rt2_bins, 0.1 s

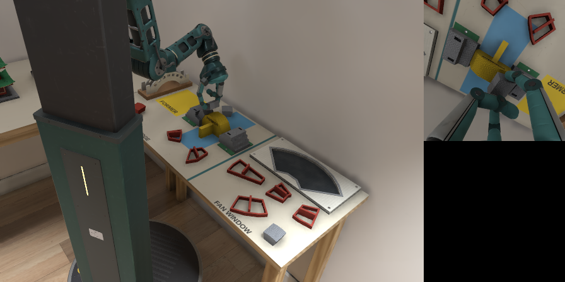R 362 -154 109, -6 -10 -99, 49 87 -11, 46, tips 0 30 107, 28 16 157, -28 16 158. Base. Camera -688 -501 759, 76 25 -60, 35 -93 6

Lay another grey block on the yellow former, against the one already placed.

0 128 128 124 127 128 128 202 128 128 128 128 128 128 128 128 128 128 128 128
